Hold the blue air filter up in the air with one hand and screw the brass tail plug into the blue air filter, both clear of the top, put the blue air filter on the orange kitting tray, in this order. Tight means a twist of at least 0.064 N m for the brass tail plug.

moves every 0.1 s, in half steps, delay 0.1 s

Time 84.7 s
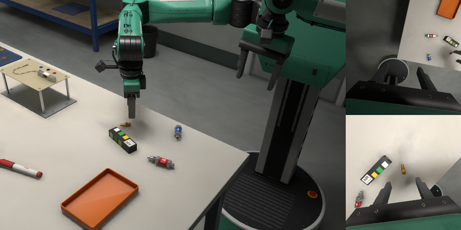C535 R475664487500600500485500599055e471611580 L554607441489599503416489553064e652566427

R503530503 L464560483510500555500
R501532504 L459562482511500559500
R502532502 L462560484511500559500e553598472
R502528500 L466552485510500553500e549588481
R502526502 L473542488508500547500e534582488
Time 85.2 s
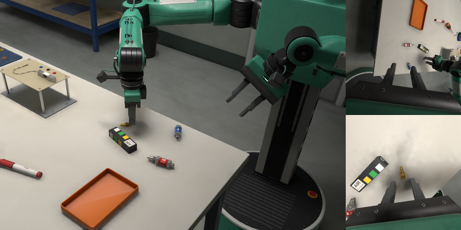C535 R475673487500600500485500599038e472614581 L544624437442581511433445550038e667588418

R502520502 L482530492505500534500e521568493
R502512502 L491518496503500522500e514544497
L497508497
R502500502 L500502500
hold
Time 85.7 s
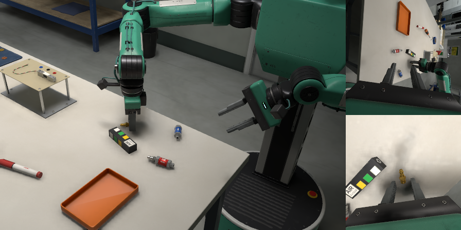C535 R475678488500600500485500599038e472616581 L539632435423562515450427546038e674602416

hold
hold
hold
L504498501
L507496503
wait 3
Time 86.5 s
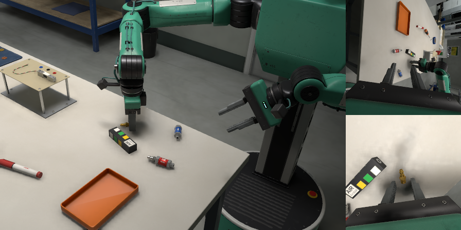C535 R475678488500600500485500599038e472616580 L539631435423562515450427546038e674602416

R502498502500500500462
hold
hold
hold
hold
hold
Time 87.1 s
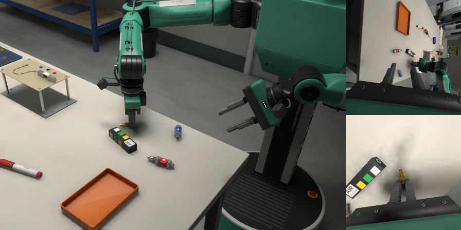C535 R475678488500600500485500599011e472616581 L539631435423562515450427546038e674602416

R502492500 L502498502504496501500
R502482500 L500500502512490499500
R504466499500504500500 L500500502522482497500
R506454499500510498500 L500500502536472494500
R512448491499522496500 L498502502549462491500
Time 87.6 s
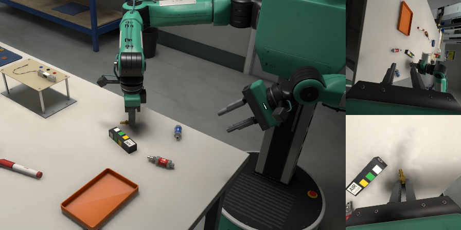C535 R475676488500600500485500599011e472615580 L539632435422561515447424539038e674602416

R520452481499538494500e499482478 L496502501557454490500
R529460471500558490500 L496504501563450488500
R534472466501572485500 L496502501563450490500
R537480461504580483500e502504479 L496502501563450490500e492498500
R540484459506586482500 L497502503563450490500
